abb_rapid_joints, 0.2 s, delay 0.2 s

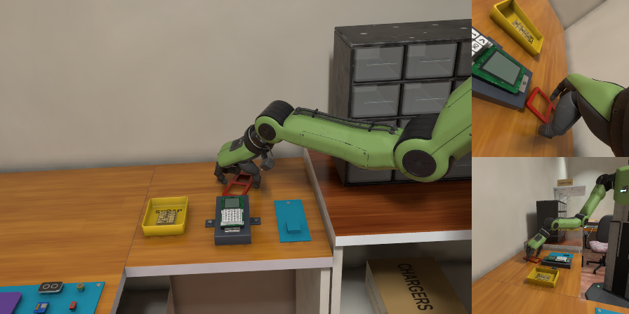R joints 30 13 64 -53 -18, 659 -329 15, 6 -39 -92, 99 14 1, 41, tips 14 8 124, 15 85 125, 7 43 74, -10 40 66. Torso joints 710. Base. Camera 208 530 560, 42 -79 -44, -89 -44 -6
MoveAbsJ [30.2,13.3,64.3,-53.2,-17.8], vmax, fine, tool0;
g_MoveTo 40.6;
Set_thumb [14.4,8.4,124.1];
Set_index [15.1,84.9,125.5];
Set_middle [6.5,43.1,74.1];
Set_ring [-9.9,40.2,65.8];
Set_torso [709.8];
Set_base [0.0,0.0,0.0];

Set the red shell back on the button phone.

MoveAbsJ [30.2,13.3,64.0,-52.8,-17.8], vmax, fine, tool0;
g_MoveTo 31.2;
Set_thumb [15.4,13.5,124.1];
Set_index [15.1,76.8,125.5];
Set_middle [6.5,43.2,73.3];
Set_ring [-9.9,40.3,65.7];
Set_base [-0.1,0.0,0.0];
